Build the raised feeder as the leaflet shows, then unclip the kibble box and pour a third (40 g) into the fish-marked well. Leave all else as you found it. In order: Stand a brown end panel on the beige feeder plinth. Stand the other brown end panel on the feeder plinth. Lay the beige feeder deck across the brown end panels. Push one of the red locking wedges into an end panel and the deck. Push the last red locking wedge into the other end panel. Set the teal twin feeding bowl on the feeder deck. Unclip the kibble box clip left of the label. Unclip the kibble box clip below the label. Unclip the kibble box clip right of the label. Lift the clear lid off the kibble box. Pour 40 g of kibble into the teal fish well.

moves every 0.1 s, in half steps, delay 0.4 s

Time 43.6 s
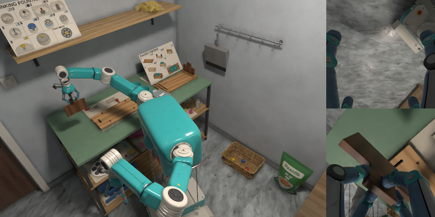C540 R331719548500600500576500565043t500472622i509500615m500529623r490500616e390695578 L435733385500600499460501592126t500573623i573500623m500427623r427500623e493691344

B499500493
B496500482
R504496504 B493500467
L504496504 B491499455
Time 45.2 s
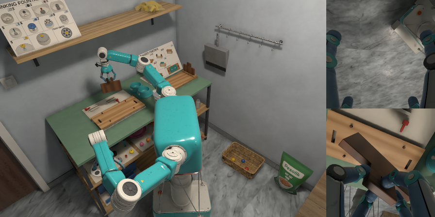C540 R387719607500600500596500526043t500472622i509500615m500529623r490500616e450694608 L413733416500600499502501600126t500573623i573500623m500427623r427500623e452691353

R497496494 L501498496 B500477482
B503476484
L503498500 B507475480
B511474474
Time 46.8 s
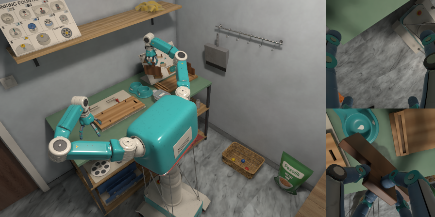C540 R465719657500600500593500464043t500472622i509500615m500529623r490500616e518694619 L373733487500600500561501579126t500573623i573500623m500427623r427500623e368691413

R499494493501498501500 L504496493
hold
R504498501500500500500
hold
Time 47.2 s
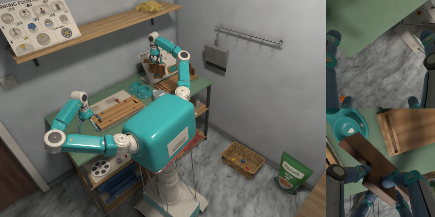C540 R469719660500600500591500460043t500472622i509500615m500529623r490500616e524694619 L369733495500600499564501577126t500573623i573500623m500427623r427500623e357691426

hold
hold
hold
Rm499458472
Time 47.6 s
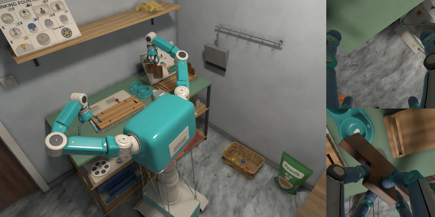C540 R466719660500600500593500462043t500472622i509500615m500529623r490500616e520694621 L370733492499600500563501578126t500573623i573500623m500427623r427500623e360691422

Rm499458471 B500500500
R506510506500508500500m499458471
R511528514501520501500m499458471
R539542523503536503500m499458472 L506496503
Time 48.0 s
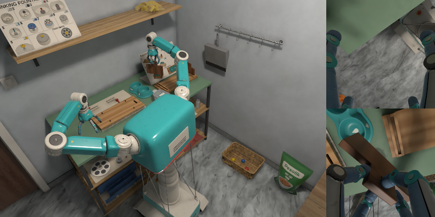C540 R467719660500600500592500461043t500472622i509500615m500529623r490500616e520694620 L370733493499600500563501577126t500573623i573500623m500427623r427500623e360691422

R550554529504548504500m499458471
R536568535501548504500m499458471 L500498497
R528574534501542504500m499458471
R528574526503530503500m499458471 L501498499
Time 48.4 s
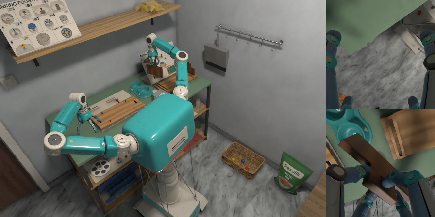C540 R468723663499600501588501452043t500472622i509500615m500529623r490500616e521695621 L368733493500600499563501578126t500573623i573500623m500427623r427500623e359692423

R525574517501518501500m499458471
R514568512m498458471
R504560507m498458471
R503542503m498458471 L500498497
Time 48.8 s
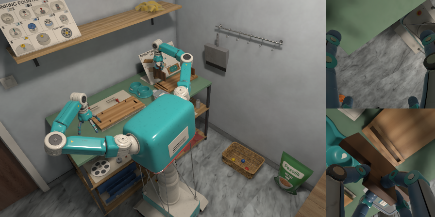C540 R477739669498600503567504426043t500472622i509500615m500529623r490500616e531701621 L369733493500600500563501577126t500573623i573500623m500427623r427500623e359691423

R504524499m498458471
R503508497m498458471
Rm498458471
R500498500m498458471
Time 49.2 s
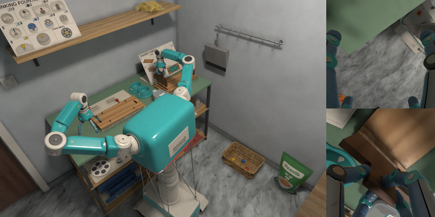C540 R479754672498600503563504422043t500472622i509500615m500529623r490500616e534706622 L369733493500600500563501577126t500573623i573500623m500427623r427500623e359691423

Rm498458471
Rm498458471
R500498497m498458471
R500500497m498458471
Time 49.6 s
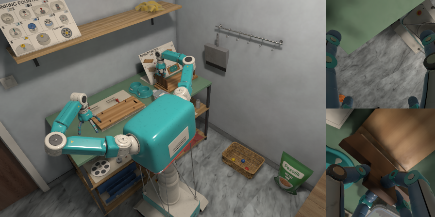C540 R480756672497600504563504423043t500472622i509500615m500529623r490500616e535707622 L369733493500600500563501577126t500573623i573500623m500427623r427500623e359692422

R500502497m498458471
R501506496m498458471
R501508496499500501500m498458471
R501506499m498458471
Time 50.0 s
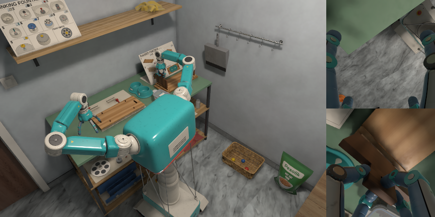C540 R479757672498600504563504423043t500472622i509500615m500529623r490500616e535707622 L369733493500600500563501577126t500573623i573500623m500427623r427500623e359692422

R501504499m498458471
R500504497m498458471
R504502496m498458471
R506500494m498458471
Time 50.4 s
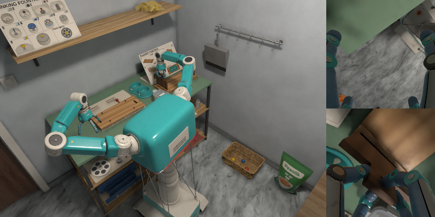C540 R479759671497600503563504423043t500472622i509500615m500529623r490500616e535707622 L369733493500600500563501577126t500573623i573500623m500427623r427500623e359692422

R504500496m498458471
R501502499499500499500m498458471
R499504501497500497500m498458471
R497504503494500497500t500530485m498458471
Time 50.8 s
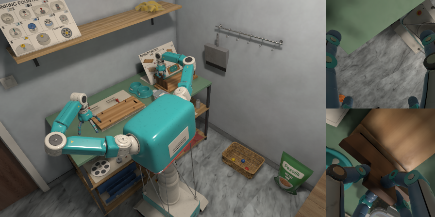C540 R480760671497600503563504423043t500472622i509500615m500529623r490500616e536708622 L369733493500600500563501577126t500573623i573500623m500427623r427500623e359692422

R497504503m498458471
R499506501497500497500m498458471
R500506503t500530484m498458471
R499506501m498458471
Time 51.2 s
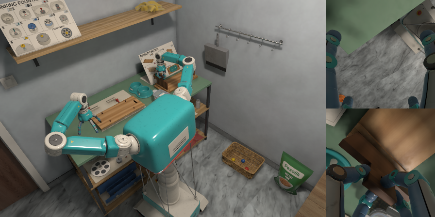C540 R479762671498600501563502422043t500472622i509500615m500529623r490500616e535708622 L369733493500600500563501577126t500573623i573500623m500427623r427500623e359692422

R500506500m498458471
Rm498458471
R501500499m498458471
Rm498458471
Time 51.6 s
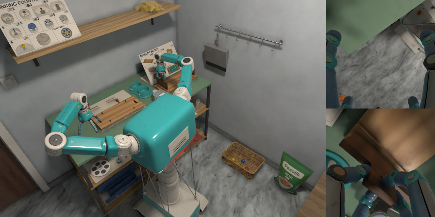C540 R479764672500600499563499422043t500472623i509500615m500529623r490500616e533709623 L369733493500600500563501577126t500573623i573500623m500427623r427500623e359692422

Rm498458471
Rm498458471
R501496499m498458471 B500500500
Rm498458471
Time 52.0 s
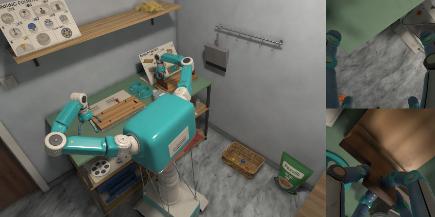C540 R479764672500600499563500422043t500472623i509500615m500529622r490500616e532710623 L369733493500600500563501577126t500573623i573500623m500427623r427500623e359691422

Rm498458471
Rm498458471
Rm498458471
R500498500t500516493i491500495m498475489r510500494
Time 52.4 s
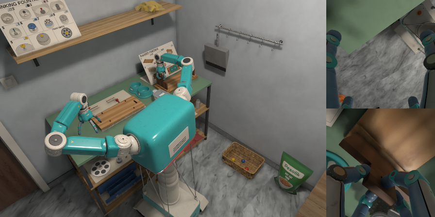C540 R479764672500600499563500422043t500472623i509500615m500529623r490500616e532710623 L369733493500600500563501577126t500573623i573500623m500427623r427500623e359692422

Rt500499500i499500500m500499500r501500500
Rt500498500i501500500m500501500r499500500
Rt500498500i502500500m500502500r498500500
Rt500497500i503500500m500503500r497500500
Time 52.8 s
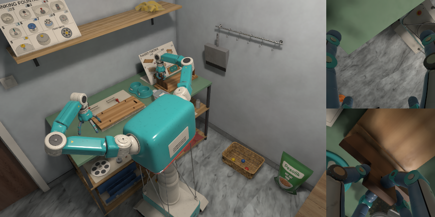C540 R479764672500600499563500422043t500472623i509500615m500529623r490500616e532709623 L369733493500600500563501577126t500573623i573500623m500427623r427500623e359692422

Rt500493500i515500504m500507500r486500503
Rt500494500i520500506m500507500r481500505
Rt500498500i518500506m500503500r483500505
Ri512500503m500499500r488500503
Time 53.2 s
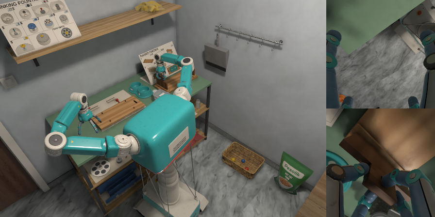C540 R479764672500600499563500422049t500469623i511500616m500532623r487500617e532710623 L369733493500600500563501577126t500573623i573500623m500427623r427500623e359692422

Rt500501500i507500502r493500502
hold
Ri503500501
hold
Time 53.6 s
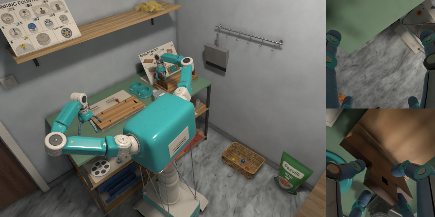C540 R479764672500600499563500422060t500464623i530500622m500537623r470500622e532710623 L369733493500600500563501577126t500573623i573500623m500427623r427500623e359692422

Rr499500500
hold
R501488499 L503500503500504500500t500497501i496500502m500504502r504500502
R501472499 L504506513500508500500t500493502i489500503m500511503r511500503
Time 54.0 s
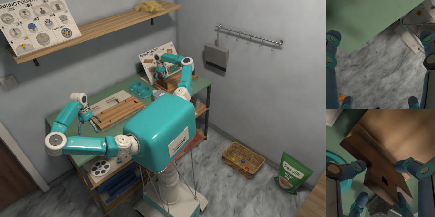C540 R479764672500600499563500422058t500465623i535500623m500536623r465500623e532710623 L369733493500600500563501577126t500573623i573500623m500427623r427500623e359692422

R492454494500496500500t500502499i496500499m500497499r503500499 L504512521500514500500t500497501i497500501m500503501r503500501
R475444483500486500500t500507499i490500498m500490498r510500498 L505516528500522500500t500490503i484500504m500516504r516500504
R451452469500474500500t500502499i496500499m500496499r504500499 L505518534500526500500t500500499i502500498m500498498r498500498
R431472458500464500500t500509498i487500497m500486497r513500497 L505520534500526500500t500500498i502500497m500498497r498500497
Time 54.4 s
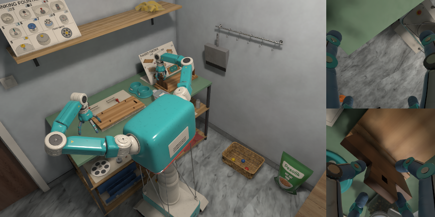C540 R479763672500600499563500422058t500465623i535500623m500536623r464500623e532709623 L370733493500600500565501576126t500571624i571500624m500429624r429500624e359692423

R419490450500460500500t500500501i500500501m500500501r500500501 L505520534500526500500t500501497i505500496m500495496r495500496
R416496448500458500500t500505500i493500499m500493499r507500499 L504518535500526500500t500497499i500500498m500500498r500500498
R416502448500456500500t500498501i502500501m500502501r498500501 L506518535501526499500t500495499i497500499m500503499r503500499
R417508449501456501500t500499501i504500501m500504501r497500501 L506520535503526500500t500495500i495500500m500505500r505500500
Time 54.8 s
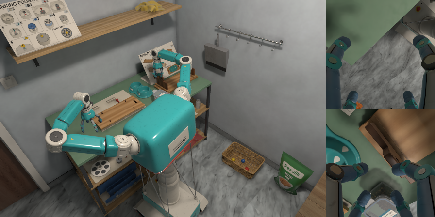C540 R471753667500600499573500432048t500469622i529500622m500530622r470500622e529707623 L370738500500600499576501564114t500565625i562500626m500438626r438500626e357693429

R417516449501456501500t500500501i501500501m500501501r499500501 L505520534501526501500t500496500i495500500m500505500r505500500
R419522450500456500500t500504499i494500499m500494499r505500499 L505518534500524500500i495500500m500505500r505500500
R420526452500456500500t500501500i499500500m500499500r501500500 L505518534500524500500t500498500i495500500m500505500r505500500
R422530453501456501500t500506498i492500498m500492498r508500498e435514493 L505520534500526500500t500498500i495500500m500505500r505500500
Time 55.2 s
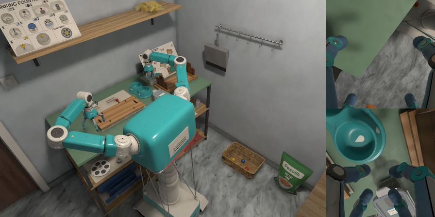C540 R452753656500600499591500459040t500472622i525500622m500525622r475500622e518707624 L371742508500600500588500548112t500562623i563500623m500437623r437500623e355696437

R423534452501456501500t500501501i502500501m500501501r499500501e434514489 L508520534500526500500t500492500i495500500m500505500r505500500e501506535
R423536452500458500500t500503499i495500499m500495499r505500499 L506518535501526501500t500497500i495500500m500505500r505500500e501510535
R423536452500458500500t500500502i502500502m500502502r498500502 L506516535501526501500t500492500i495500500m500505500r505500500e501512535
R424538453500458500500t500503499i495500499m500496499r504500499 L505520534500524500500t500499500i495500500m500505500r505500500
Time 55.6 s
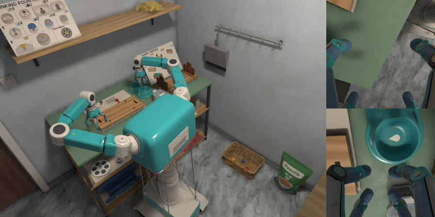C540 R434759646500600500600500491037t500473622i524500622m500524622r476500622e505710624 L372747516500600499595500531102t500559623i557500623m500443623r443500623e354699445

R424536453501458501500t500508497i488500495m500488495r511500496 L505520534501526499500t500492500i495500500m500505500r505500500
R423536452501456501500t500502500i498500500m500498500r502500500 L505520534501526499500t500499500i495500500m500505500r505500500
R431530458500462500500t500504500i496500499m500495499r504500499 L505518534501526501500t500492500i495500500m500505500r505500500
R450522468500472500500t500497501i504500502m500504502r496500502 L506518535501526501500t500499500i495500500m500505500r505500500
